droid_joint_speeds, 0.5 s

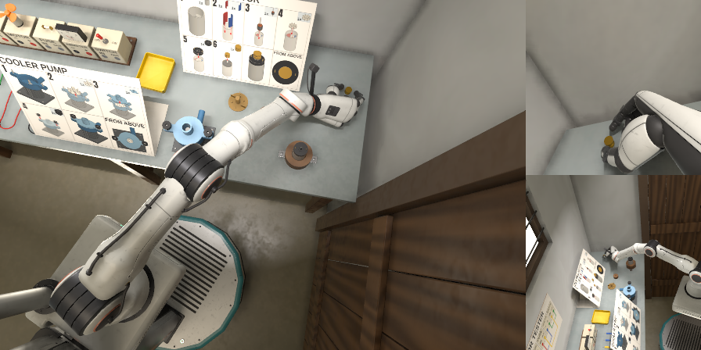R joints 9 72 57 91 -32 8, 960 -232 29, 76 4 -65, 5 -100 0, 20, tips 21 37 177, 24 95 178, 7 62 106, -14 57 94, -30 55 85. Torso joints 575. Camera 349 -258 1114, 18 11 -98, 53 -85 1

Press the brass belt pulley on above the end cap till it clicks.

[0.00, 0.08, -0.11, 0.06, 0.00, -0.06, 0.85, 0.000, 0.000, 0.000, 0.000, 0.000, 0.000, 0.000, 0.000, 0.000, 0.000, 0.000, 0.000, 0.000, 0.000, 0.000, 0.000]
